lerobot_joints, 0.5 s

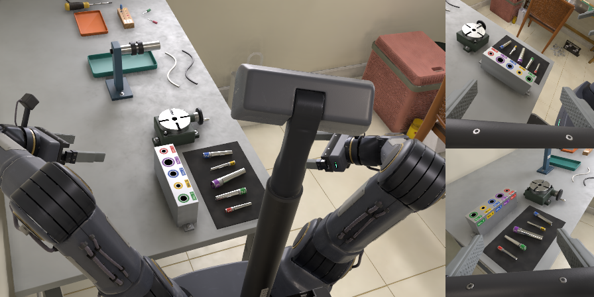R joints 42 -19 -4 131 52 67 59, 324 -260 274, 64 60 -48, 70 -72 4, 96. L joints 20 -2 -11 102 40 85 88, 380 261 331, 29 -81 -52, -84 -47 27, 110. Torso joints 484. Camera -427 268 1120, 66 -27 -70, -30 -95 9
{"right_j1.pos": 42.2, "right_j2.pos": -19.4, "right_j3.pos": -4.1, "right_j4.pos": 131.2, "right_j5.pos": 52.2, "right_j6.pos": 66.7, "right_j7.pos": 58.6, "right_grip.pos": 87, "left_j1.pos": 19.6, "left_j2.pos": -1.7, "left_j3.pos": -10.8, "left_j4.pos": 102.0, "left_j5.pos": 40.0, "left_j6.pos": 84.7, "left_j7.pos": 88.0, "left_grip.pos": 100, "t1.pos": 483.8}

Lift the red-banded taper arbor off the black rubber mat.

{"right_j1.pos": 35.2, "right_j2.pos": 3.1, "right_j3.pos": 5.0, "right_j4.pos": 124.4, "right_j5.pos": 39.6, "right_j6.pos": 58.4, "right_j7.pos": 51.4, "right_grip.pos": 25, "left_j1.pos": 19.6, "left_j2.pos": -1.6, "left_j3.pos": -10.8, "left_j4.pos": 101.9, "left_j5.pos": 40.1, "left_j6.pos": 84.7, "left_j7.pos": 88.1, "left_grip.pos": 100, "t1.pos": 483.7}
